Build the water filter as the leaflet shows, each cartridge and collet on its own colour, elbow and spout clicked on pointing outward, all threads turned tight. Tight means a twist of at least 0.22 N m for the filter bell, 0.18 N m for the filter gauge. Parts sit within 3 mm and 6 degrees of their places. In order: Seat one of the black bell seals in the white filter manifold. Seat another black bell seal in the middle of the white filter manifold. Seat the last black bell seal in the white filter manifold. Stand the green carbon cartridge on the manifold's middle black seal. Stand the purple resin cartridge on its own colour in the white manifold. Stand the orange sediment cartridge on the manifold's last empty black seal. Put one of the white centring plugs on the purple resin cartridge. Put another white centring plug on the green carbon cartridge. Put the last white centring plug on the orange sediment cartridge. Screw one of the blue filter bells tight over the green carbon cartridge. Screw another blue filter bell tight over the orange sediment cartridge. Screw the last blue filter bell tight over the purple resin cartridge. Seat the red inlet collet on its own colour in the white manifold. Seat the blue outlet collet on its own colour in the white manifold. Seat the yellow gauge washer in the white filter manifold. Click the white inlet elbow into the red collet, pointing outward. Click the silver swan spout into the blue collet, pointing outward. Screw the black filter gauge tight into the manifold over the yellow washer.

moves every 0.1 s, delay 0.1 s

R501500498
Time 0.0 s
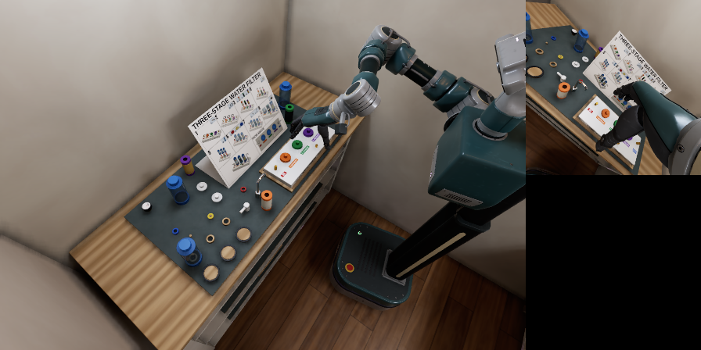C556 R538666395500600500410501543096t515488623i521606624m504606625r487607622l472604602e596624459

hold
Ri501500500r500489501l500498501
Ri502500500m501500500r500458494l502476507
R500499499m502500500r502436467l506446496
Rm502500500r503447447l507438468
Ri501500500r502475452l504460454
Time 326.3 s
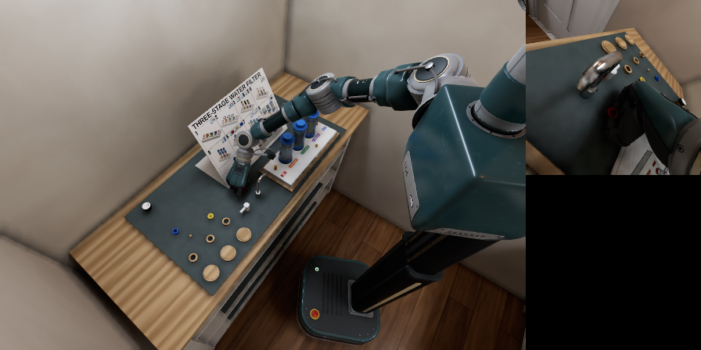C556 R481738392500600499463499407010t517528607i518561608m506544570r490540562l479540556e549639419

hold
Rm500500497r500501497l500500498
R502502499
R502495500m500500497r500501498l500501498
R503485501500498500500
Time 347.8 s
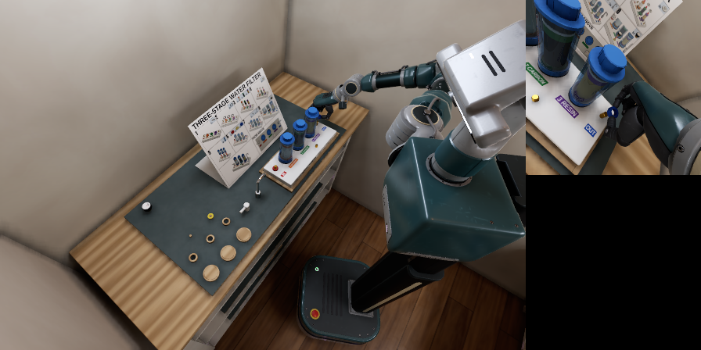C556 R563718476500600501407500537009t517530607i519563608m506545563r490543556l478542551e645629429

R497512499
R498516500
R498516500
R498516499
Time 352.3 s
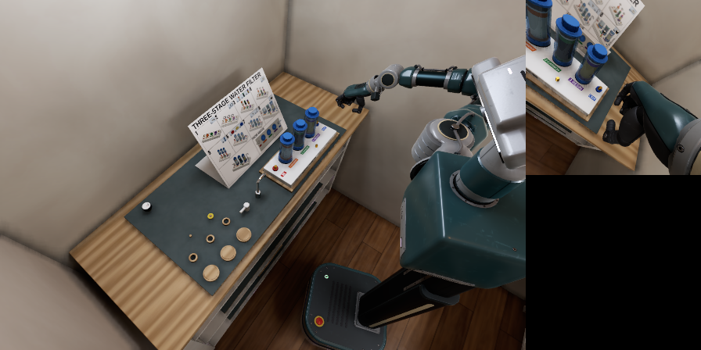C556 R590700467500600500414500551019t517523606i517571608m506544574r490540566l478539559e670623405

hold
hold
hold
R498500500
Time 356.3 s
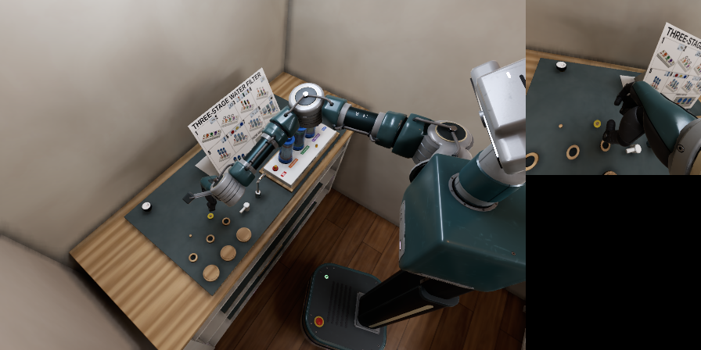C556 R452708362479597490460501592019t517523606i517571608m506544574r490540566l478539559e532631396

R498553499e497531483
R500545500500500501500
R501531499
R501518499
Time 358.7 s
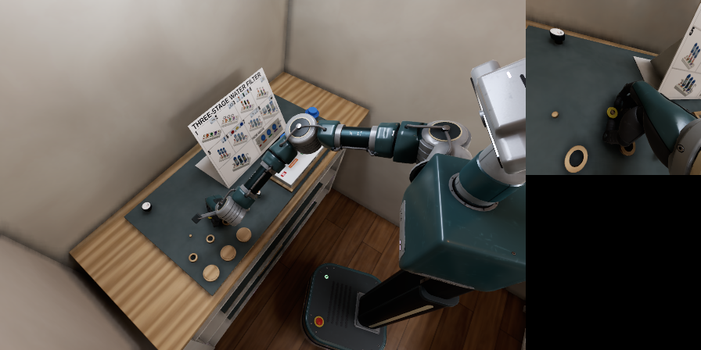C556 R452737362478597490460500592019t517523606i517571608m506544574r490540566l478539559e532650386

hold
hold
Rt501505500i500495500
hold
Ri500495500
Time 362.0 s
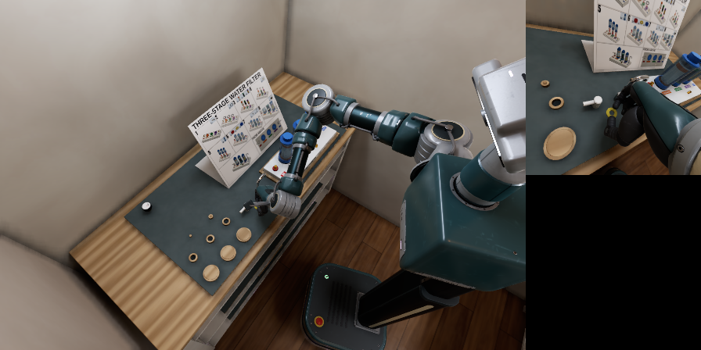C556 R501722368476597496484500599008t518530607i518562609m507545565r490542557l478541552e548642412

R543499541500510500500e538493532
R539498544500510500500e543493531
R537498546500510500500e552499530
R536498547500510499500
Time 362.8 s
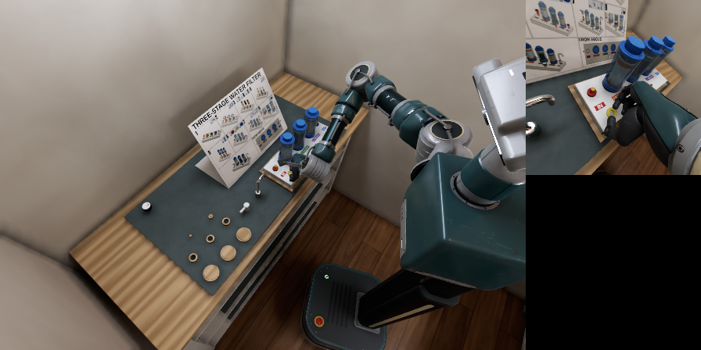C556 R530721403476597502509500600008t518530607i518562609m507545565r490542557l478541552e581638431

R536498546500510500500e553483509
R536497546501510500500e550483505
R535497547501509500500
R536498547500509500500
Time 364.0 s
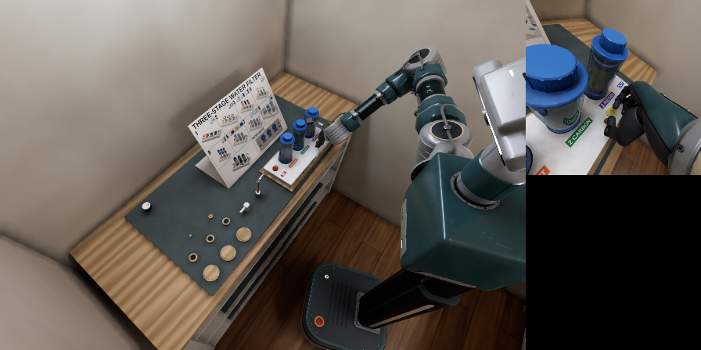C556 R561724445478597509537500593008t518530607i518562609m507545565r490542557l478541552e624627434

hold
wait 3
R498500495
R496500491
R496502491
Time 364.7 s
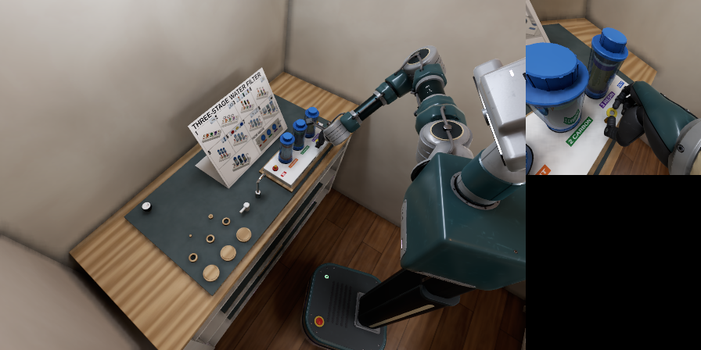C556 R560724444478597509537500593008t518530607i518562609m507545565r490542557l478541552e623627434

R498504494
R500504497
hold
hold
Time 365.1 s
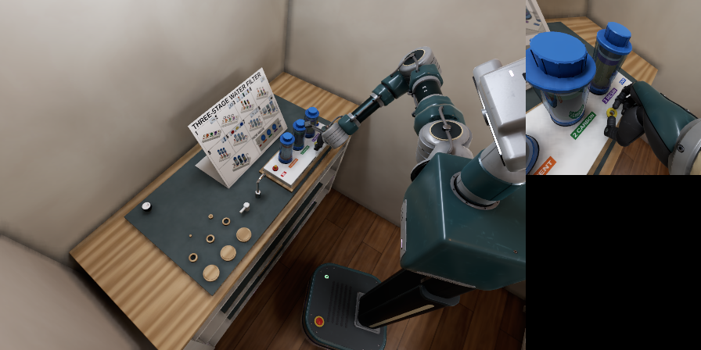C556 R559725442478597509537500593008t518530607i518562609m507545565r490542557l478541552e621628434

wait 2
R500503498
R500506498
R501507498
R501507499
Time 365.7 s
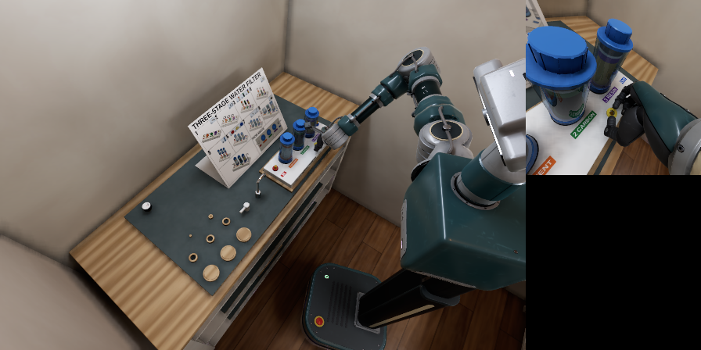C556 R559727442478597509537500593008t518530607i518562609m507545565r490542557l478541552e620628435

R501507499
R501506499
hold
hold
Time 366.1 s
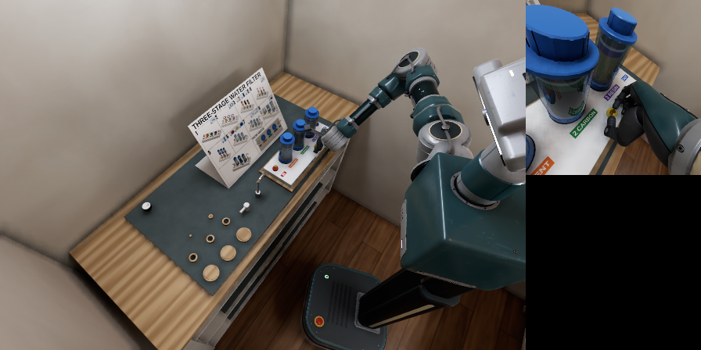C556 R559730442478597509537500593008t518530607i518562609m507545565r490542557l478541552e618629435

R500500498
hold
R500500499
hold
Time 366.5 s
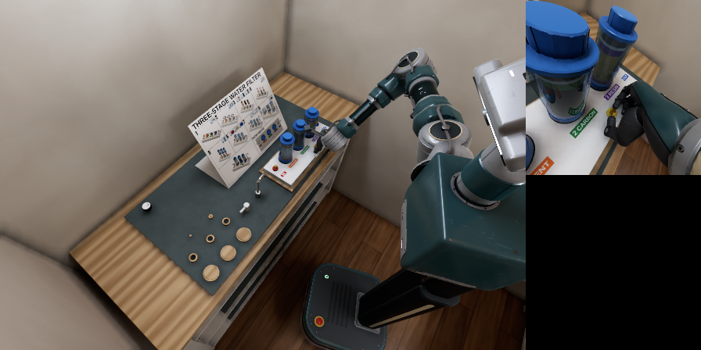C556 R559730442478597509537500593008t518530607i518562609m507545565r490542557l478541552e618629435

hold
R500500499500501500500t500501499i500497499
R500499499500502500500t500501500i500499500
Rt500499500i500501500
Rt500498500i500502500
Rt500497500i500503500
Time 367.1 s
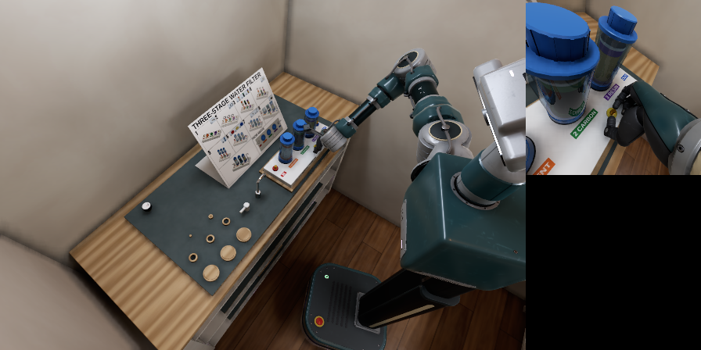C556 R559730442478597509539500592008t518530607i518562609m507545565r490542557l478541552e617630435

Rt500496500i500504500
Rt500498500i500504500
hold
R501495499
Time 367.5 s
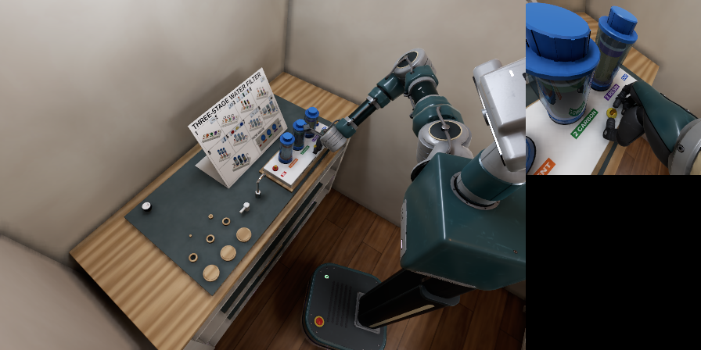C556 R559730442478597509539500592014t518526607i518566609m507545565r490542557l478541552e617630435

R501488499
R501482499m500499503r500500502l500500502
R501482498i499500499m500499505r500499504l500500503
R501487498m500499507l500500503
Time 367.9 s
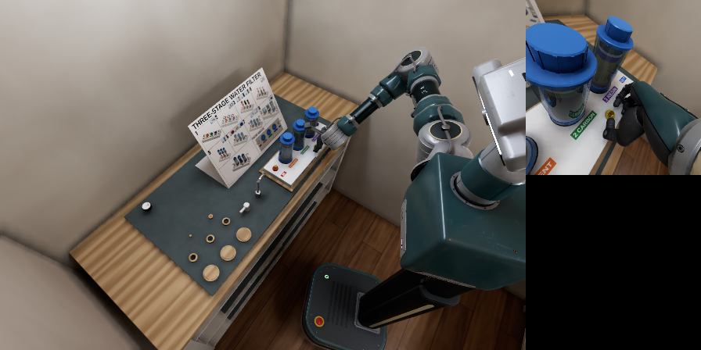C556 R559726442478597509539500592014t518526607i518567609m507545565r490542558l478541552e620628434

R500493499m500500506l501498505
Rr500500502
Rm500500502r500500502
Rr500500502l500500502
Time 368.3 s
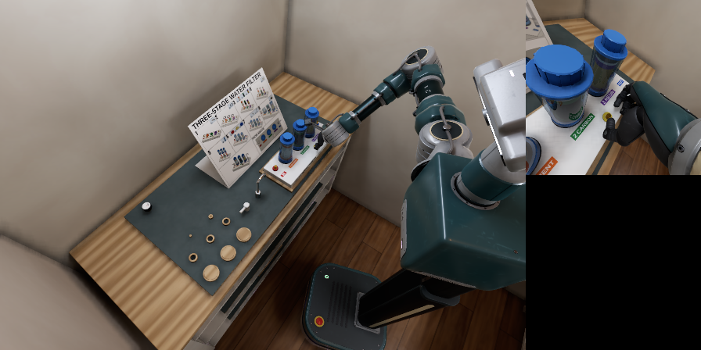C556 R559723442478597509539500592014t518526607i517567608m507544573r490541562l479539558e622627434

Rm500500501r500500502
Rt500498504i500504506m499500505l500500501
Rt500488513i500516515m499503522r500499501
Rt501474517i502529517m498525543r500499501
Rt498469512i504532509m500549544r500499501
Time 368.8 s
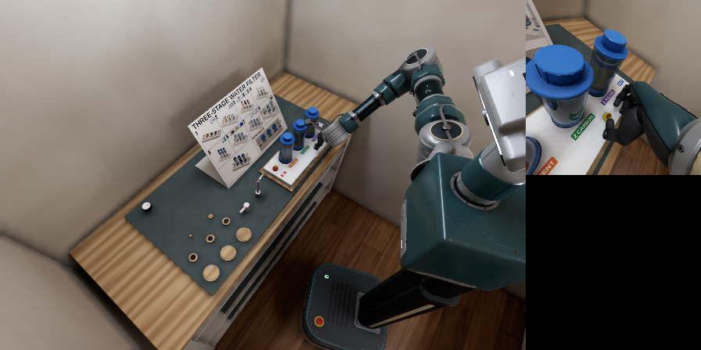C556 R559723442478597509539500592019t518524612i517573615m506543580r490541564l478539560e622627434

Rt499473504i505519503m500558529r500500501
Rt497485499i505508499m502538509
Rt498493499i503504500m501521501
Ri502503499
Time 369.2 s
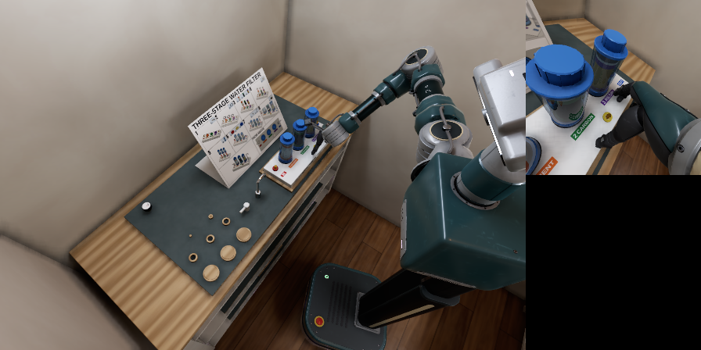C556 R559723442478597509539500592095t517491624i522603625m505599625r490540565l478539560e622627434

hold
hold
R501491498t500502501i500493501m500497500
R500480497500499500500t500507501i500487501m500491500
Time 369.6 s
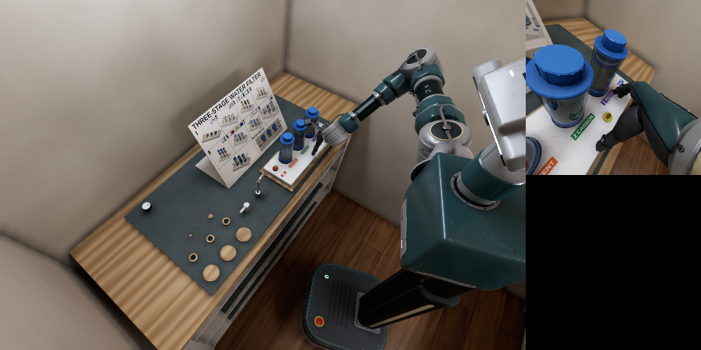C556 R559723442478597509539500592096t515488623i524606624m506606625r490540566l479539560e622627434

R497465491500496499500t500511501i500485501m500488500
R493457482499492498500t500513501i500487500m500488500
R485463469499486496500i500487500m500488500
R479477458499481494500i500488500m500488500
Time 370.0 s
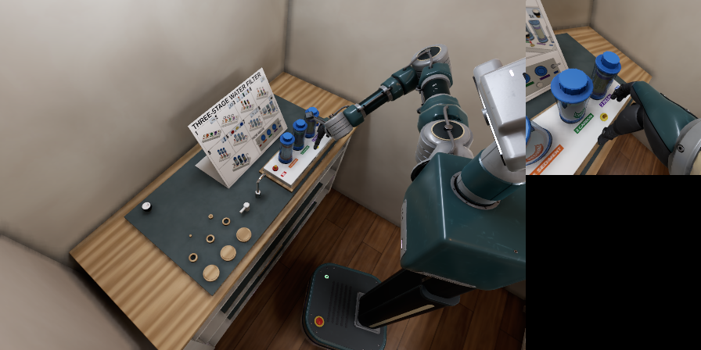C556 R557709437479598507532500595075t515501626i523588625m506593625r490540566l479539560e628625433

R475492450499477492500t500503498i500488500m500488500
R474501447499476492500t500508499i500489500m500488500e462507509
R474507447500476492500t500510500i500495500m500488500e453507508
R474507447500476493500t500511500i500496500m500495500
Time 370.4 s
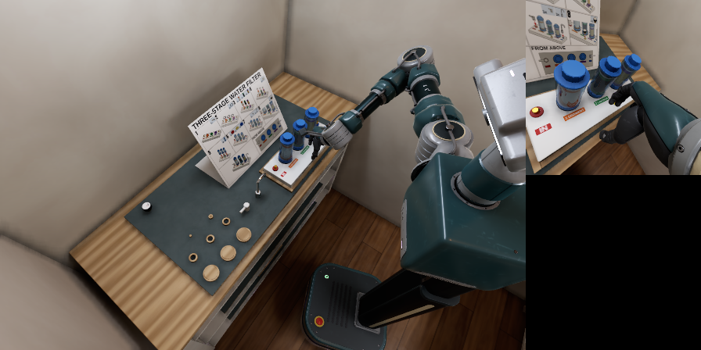C556 R548706418488599500502500600053t515508624i524574625m506579625r490540566l479539560e618627435

R475508446501475492500t500511500m500495500
R475508446501476492500t500500499i500499500m500499500
R475508446502476493500t500503499i500497499m500495499r500500499l500500499e439512491
R474507447503476493500t500501500i500499500m500499500r500500501l501500500e437510486
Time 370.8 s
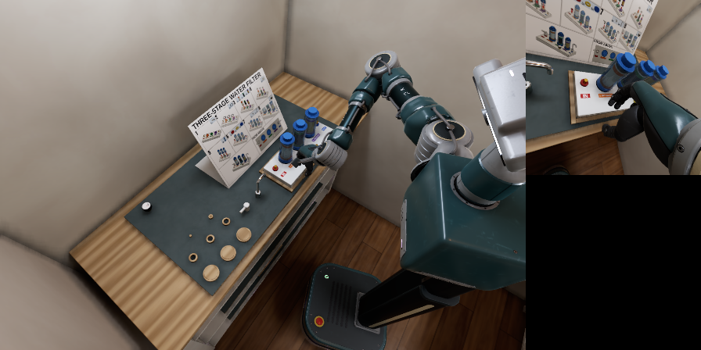C556 R538710397499600500468500595040t515516624i523572625m506573625r490540566l479539560e595632435

R472507448504475493500t500505500i500500501e438510481
R468508450504475493500t500505501i500501501r500500501e441509477
R461508457504475494500t500503500i500499500m500498500e448505475
R455507466505475495500t500507499i500496499m500496499r500500497l500500498e454499474
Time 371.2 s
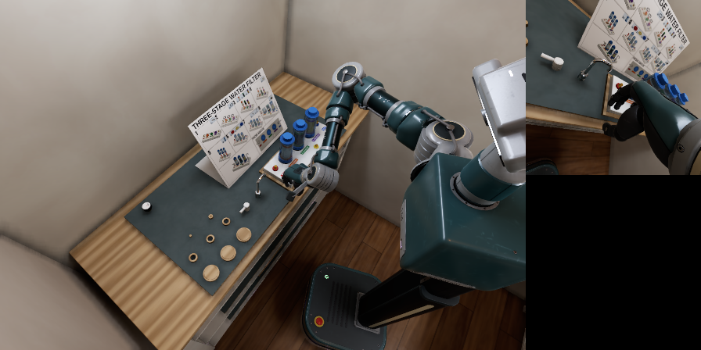C556 R526713377508599506438500579035t515521624i524571626m506572625r490540566l479539560e569636427

R449506478505477495500t500501500i500501500m501500500r499500500l499500500
R446506488505479496500i500502500
R443505498504481497500r500500501l500500501e480492486
R444505503504483498500m500501500e482491487
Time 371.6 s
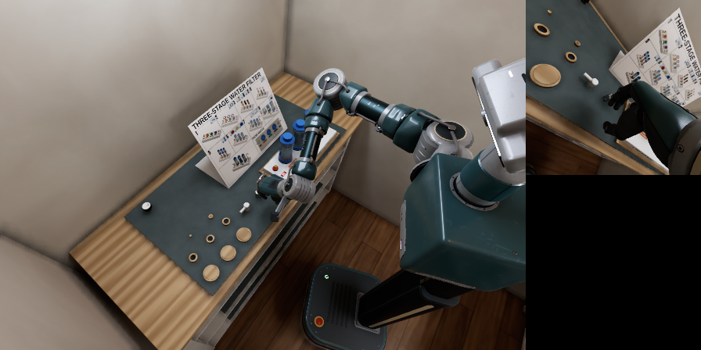C556 R506716369512598516417500556033t515523624i524571625m507571625r490540566l478539559e553635418

R449506505504485499500e485495488
R459510504503488499500e487501488
R475512502502492500500e492504492
R490513501
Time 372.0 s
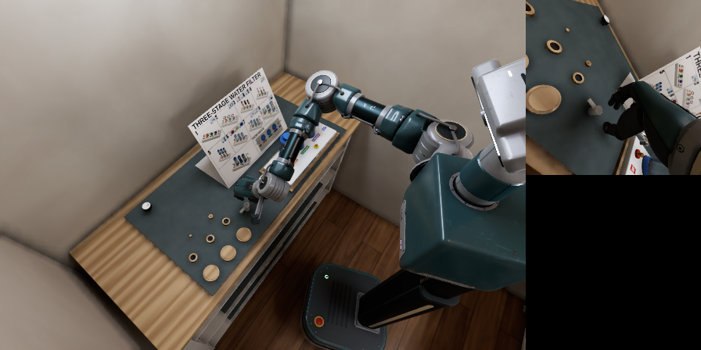C556 R487719371511597523408501539034t515522624i524572625m507571625r490540566l479539559e546633412

R499509500
hold
hold
hold
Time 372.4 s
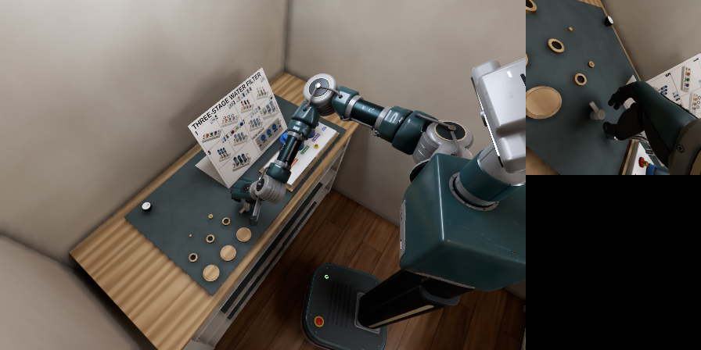C556 R485722372510597524407500537034t515522624i524572625m507571625r490540566l479539559e545635411

hold
R501504496
R500509494500501500500
R500516495
R500519497t500503500i500497500m500498500
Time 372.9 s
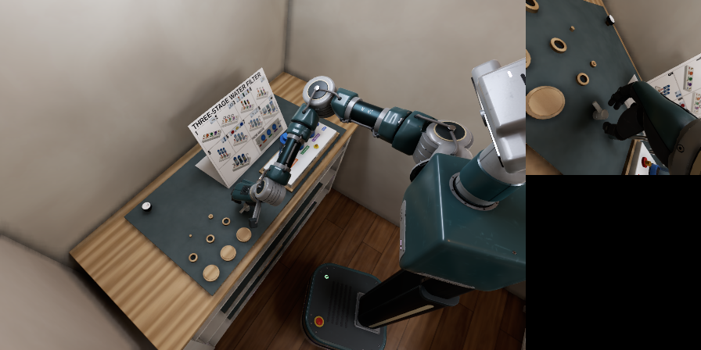C556 R485725371510597524407500538034t515522624i524572625m507571625r490540566l479539559e545636410

R501518499t500505500i500495500m500495500
R501512499t500505500i500495500
R501506499t500505500i500495500m500495500
Rt500504500i500495500m500495500
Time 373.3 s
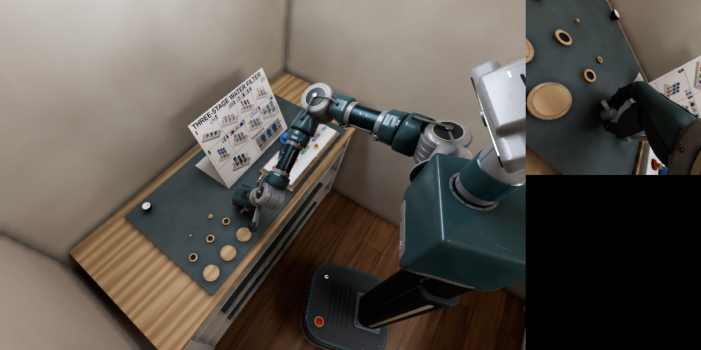C556 R485731371510597524408500538025t515527624i524567625m507567625r490540566l479539559e544640408

Rt500504500i500495500m500495500
Rt500504500i500495500m500495500
Rt500499500m500495500
Rt500502500i500499500m500499500
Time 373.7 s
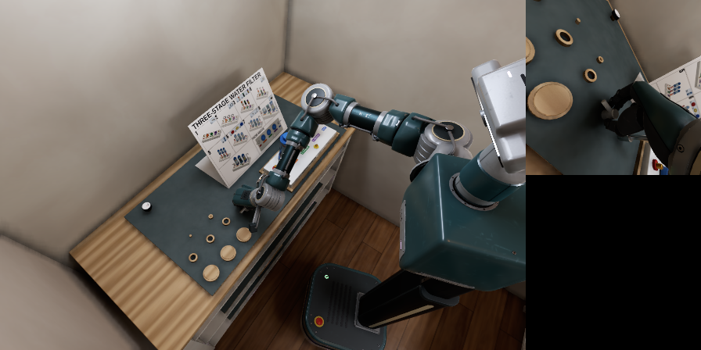C556 R485731370510597524407500538017t515530625i524562626m507562625r490540566l479539559e544641408

Rt501509498i499497499m500498499r500500499l500500499
Rt502516495i499494498m499496497r500500497l500500497
Rt502519494i499492497m499493496l501500497
R501495499i499491497r500500497e499496500
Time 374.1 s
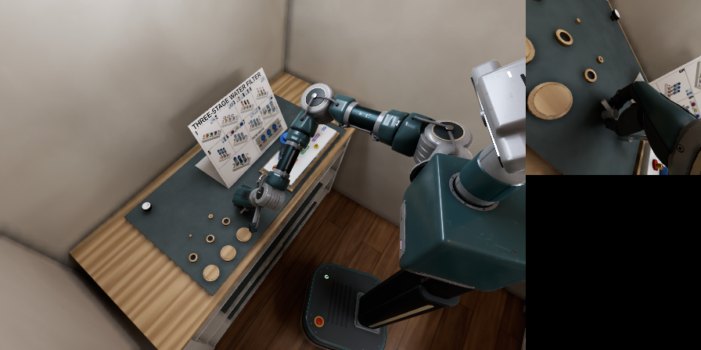C556 R485731370510597524407500538015t515532624i524562626m506561625r490540564l479539558e544641408

R501486499i498489497m500491497r500500497l501501498e499489502
R500471499l500500498
R501456499m500492497r500500497l500500498
R502445501r500500497l500500498e507469512
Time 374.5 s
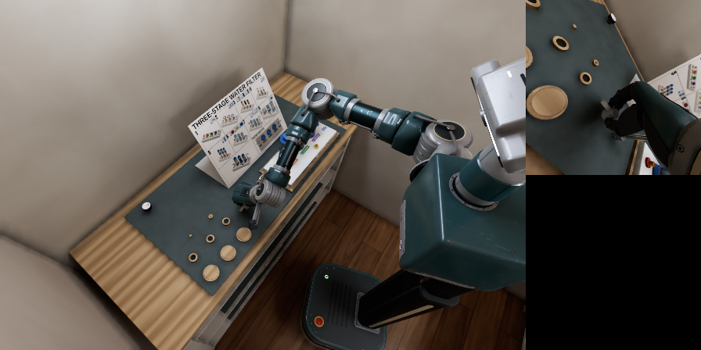C556 R485724370510597524407500538014t515532624i524561626m506560625r490540561l479540555e544637409

R504441503e509467512
R509445511r500501498l500501498e516467517
R517454523
R525469535
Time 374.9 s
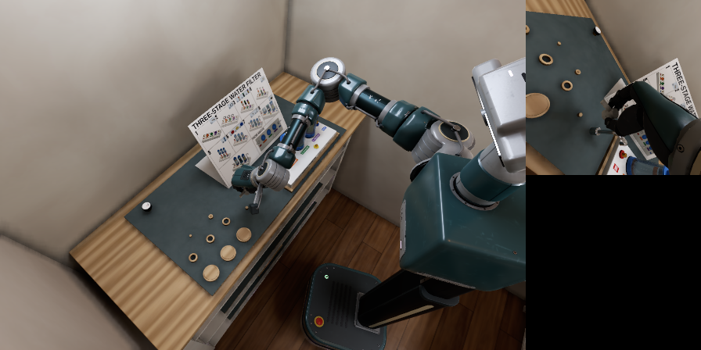C556 R487702373509597524407500538014t515532624i524561626m506560625r490540558l479540553e548624415

R530484543r499501499l500501499
R533498547e553497529
R533504548e556499526
R533506547501499500500r500501499l500501499e558502522
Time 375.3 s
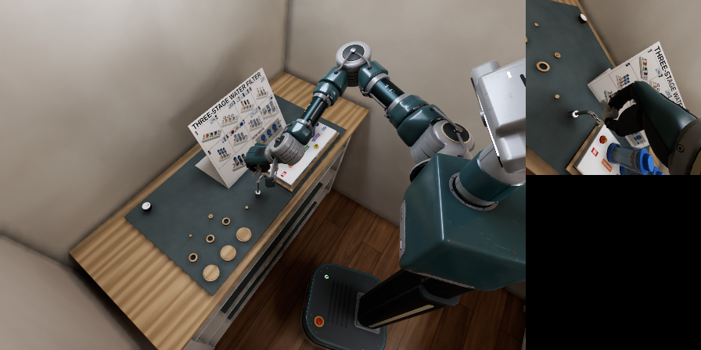C556 R499697391510597523408500538014t515532624i524561626m506560625r490541557l478541552e567620427

R533508546e559504518
R530516541e550506512
R523526532
R514531519
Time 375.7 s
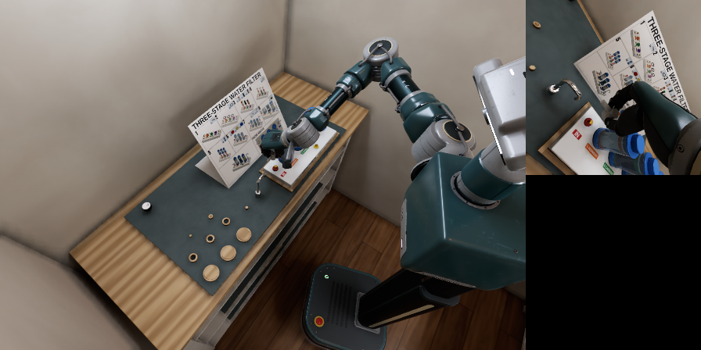C556 R511701409509597524407500537014t515532624i524561626m506560625r490542556l478542551e589621435

R506525508
R501515501
hold
R501501498
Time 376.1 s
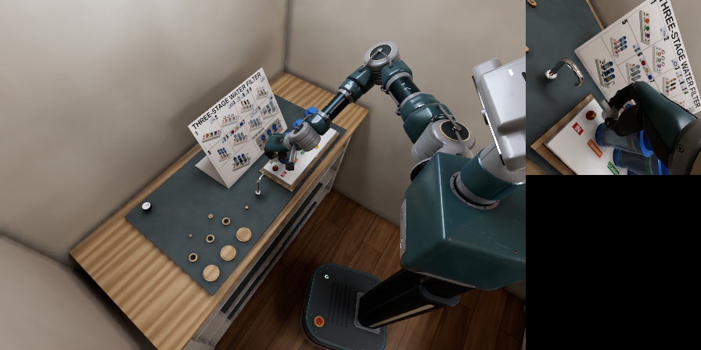C556 R513711413510597524407500537014t515532624i524561626m506560625r490542556l478542551e592624435

R501499499
hold
hold
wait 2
R501504498499501501500t502526490i498485494m499488495r500501500
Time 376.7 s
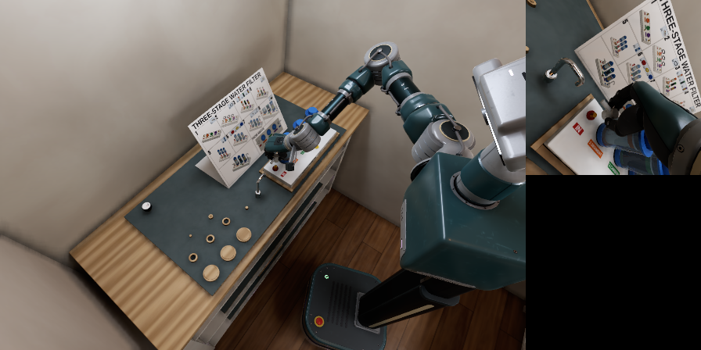C556 R514711413510597524407500537014t515532624i524561626m506560625r490542556l478542551e592625435

R501508497498503502500t504534485i497481492m499484493
R501513497497504503500t504535484m499484492
R500513497497504503500i496481492m499484492
R501514497497503502500
